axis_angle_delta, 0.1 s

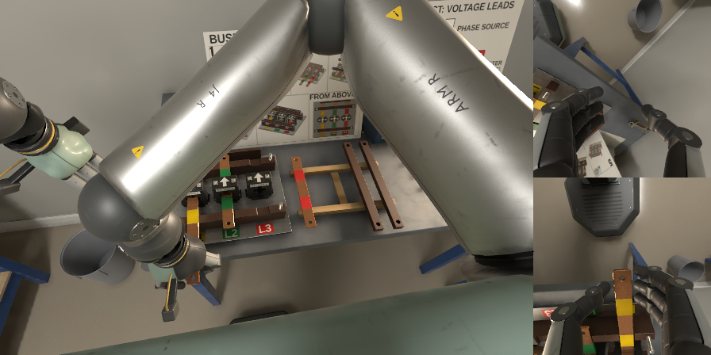R 285 115 51, 4 0 -100, 0 100 0, 32, tips 0 -26 145, 23 24 147, 0 24 147, -23 24 146. L 477 279 174, 33 4 -94, 72 63 28, 54, tips 0 37 145, 23 -35 147, 0 -35 147, -23 -35 147. Base. Head -9 56. Camera 125 -8 593, 55 -9 -83, -16 -99 0

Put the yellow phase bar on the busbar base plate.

right position: 0.0 0.0 0.0; gripper: 2.2; thumb: 0.0 0.4 0.0; index: 0.0 -0.5 0.0; middle: 0.0 -0.6 0.0; ring: 0.0 -0.5 0.0
left position: 0.0 0.0 0.0; gripper: 5.4; thumb: 0.0 0.0 0.0; index: 0.0 0.0 0.0; middle: 0.0 0.0 0.0; ring: 0.0 0.0 0.0
head: 0.1 0.0
